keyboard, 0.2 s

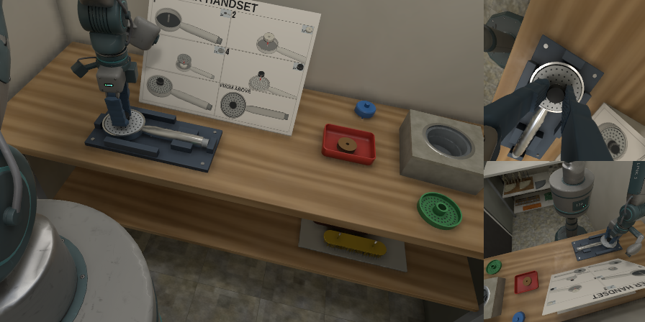R -233 589 666, -1 100 0, -3 0 100, 27. Base. Camera 642, 7 74 67, 100 -9 0

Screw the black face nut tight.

> d6 s2 e25 x9
